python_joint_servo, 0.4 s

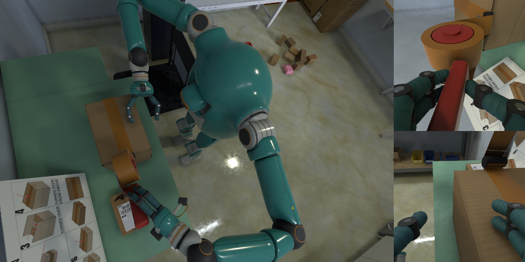R joints 81 73 -76 138 63 -20 103, 359 0 210, 20 85 -49, 98 -17 12, 80, tips 0 -49 145, 12 48 147, -12 48 147. L joints 18 89 8 108 141 -50 -64, 466 282 343, 45 -82 -35, 2 41 -91, 15, tips 0 13 143, 12 -19 148, -12 -19 148. Torso joints 468. Base. Camera 416 304 931, -31 -23 -92, -90 39 21
right.servo_j([1.407, 1.276, -1.322, 2.412, 1.100, -0.352, 1.802])
right.gripper.move(0.080)
right.move_thumb(0.000, -0.049, 0.145)
right.move_index(0.012, 0.048, 0.147)
right.move_middle(-0.012, 0.048, 0.147)
left.servo_j([0.306, 1.548, 0.134, 1.883, 2.464, -0.872, -1.124])
left.gripper.move(0.015)
left.move_thumb(0.000, 0.013, 0.143)
left.move_index(0.012, -0.019, 0.148)
left.move_middle(-0.012, -0.019, 0.148)
torso.move(0.468)
base.move(0.000, 0.000, 0.000)

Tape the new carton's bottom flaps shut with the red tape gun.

right.servo_j([1.416, 1.271, -1.330, 2.409, 1.120, -0.359, 1.804])
right.gripper.move(0.077)
right.move_thumb(0.000, -0.049, 0.146)
right.move_middle(-0.012, 0.041, 0.147)
left.servo_j([0.228, 1.360, 0.248, 1.764, 2.480, -1.014, -1.210])
left.gripper.move(0.000)
left.move_thumb(0.000, -0.009, 0.132)
left.move_index(0.012, 0.008, 0.136)
left.move_middle(-0.012, 0.005, 0.136)
torso.move(0.467)
